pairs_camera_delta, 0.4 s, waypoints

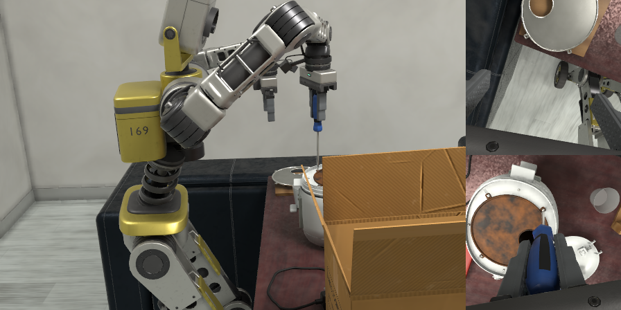R 220 -105 1735, 4 95 32, -38 -28 88, 24. L 113 -134 2094, 7 94 33, 6 33 -94, 110. Base. Camera 817, -7 -94 -33

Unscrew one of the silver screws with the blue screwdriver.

R: position x=+0 y=+0 z=+1 rotation rx=+2.1 ry=+49.9 rz=+16.6 grip=-24 | L: position x=+0 y=+0 z=+0
